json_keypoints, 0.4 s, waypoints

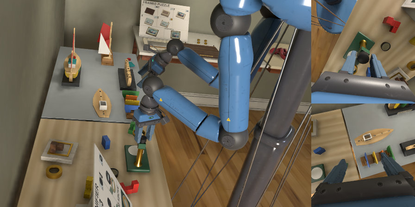R 514 -43 228, 51 23 -83, 58 -80 14, 94. L 284 230 151, 0 0 -100, 39 92 0, 40. Base. Camera -249 1132 895, 43 -76 -49, -81 -56 17
{"right": {"points": [452.8, -70.2, 327.0, 481.2, 3.2, 219.9, 547.5, -88.3, 235.5]}, "left": {"points": [283.5, 229.9, 270.8, 295.4, 257.9, 150.9, 271.9, 202.8, 150.7]}, "base": [0.0, 0.0, 0.000]}

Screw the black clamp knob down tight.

{"left": {"points": [284.2, 229.9, 271.4, 268.4, 256.0, 151.5, 299.4, 204.8, 151.2]}, "base": [0.0, -0.1, 0.000]}
